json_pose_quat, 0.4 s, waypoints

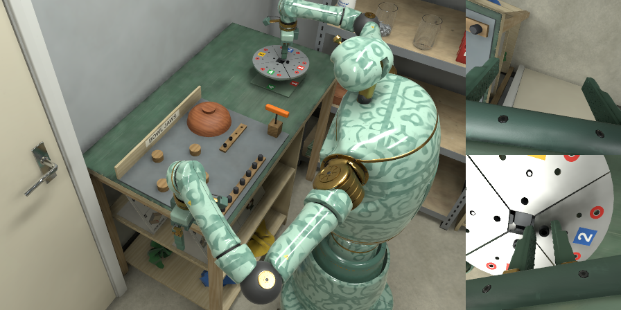R 479 -518 115, 0 0 -100, 34 -94 0, 22. L 422 420 169, -1 0 -100, -1 100 0, 110. Base. Camera 74 994 1178, 26 -63 -74, -92 -40 2
{"right": {"position": [0.479, -0.518, 0.115], "rotation": [0.001, -0.985, -0.174, 0.000], "gripper": 0.022}, "left": {"position": [0.422, 0.420, 0.169], "rotation": [0.004, 0.005, -1.000, -0.001], "gripper": 0.110}, "base": [0.000, 0.000, 0.000]}

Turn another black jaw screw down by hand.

{"right": {"position": [0.478, -0.518, 0.114], "rotation": [0.002, -0.990, -0.143, 0.000], "gripper": 0.000}}
